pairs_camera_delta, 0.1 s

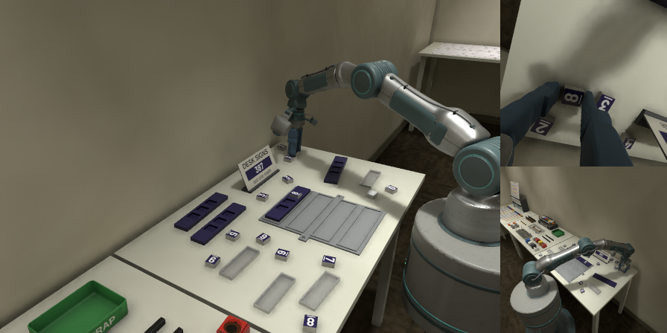R 168 -57 1608, -5 95 31, -42 26 -87, 40. Base. Camera 678, -1 -90 -44

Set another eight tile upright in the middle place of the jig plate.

position x=+0 y=+2 z=+0 | base forward=+0 left=+0 turn_left=+0.0
